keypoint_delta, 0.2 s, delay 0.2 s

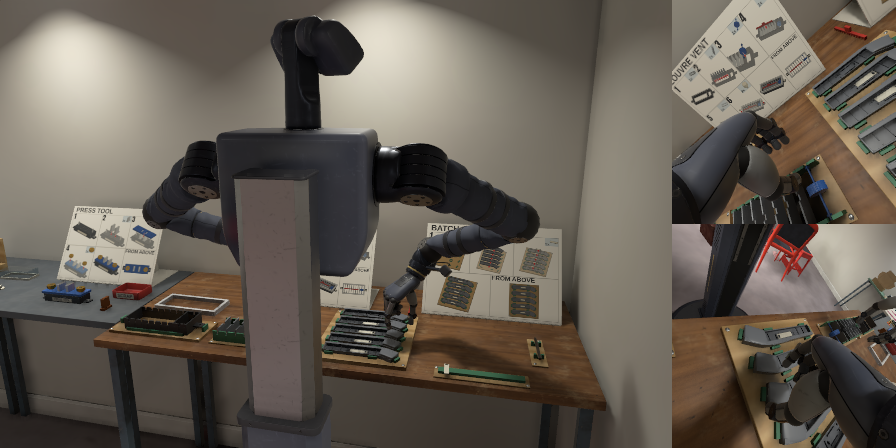R 169 634 1324, 0 100 1, -91 1 -41, 36, tips 15 11 125, 15 81 125, 6 43 74, -10 40 66, -21 39 59. L -129 581 1384, 0 100 0, -29 0 -96, 44, tips 15 -18 124, 21 -76 125, 4 -76 125, -13 -77 122, -28 -79 109. Base. Camera 705, 0 25 97, 100 2 0

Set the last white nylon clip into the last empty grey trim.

R562501409476499518521499478t500500500i500500500m500500499r500500500l499500500 L500500500498499496501499504t500500500i500500500m500500500r500499500l500500500 B500500500
